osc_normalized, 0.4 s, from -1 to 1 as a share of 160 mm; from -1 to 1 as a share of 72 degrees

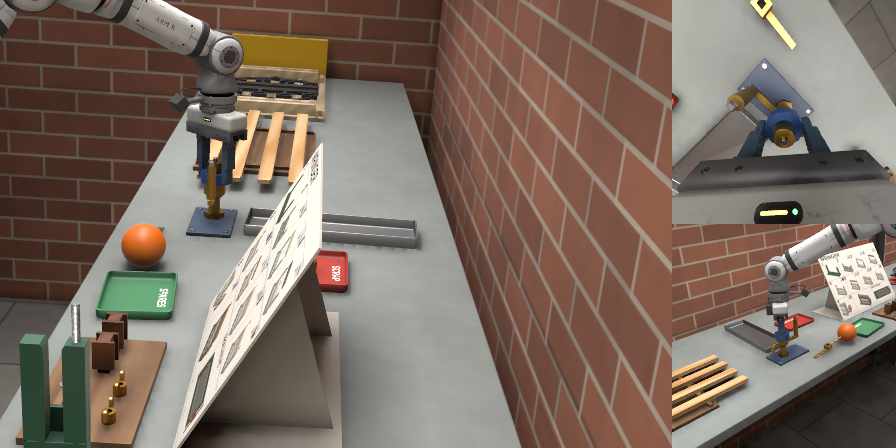R 489 481 91, 0 0 -100, -89 46 0, 49. Camera 1023 -1226 636, -16 93 -33, 98 20 7

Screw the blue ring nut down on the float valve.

[0.000, 0.000, 0.000, 0.000, 0.000, 0.003, -0.08]
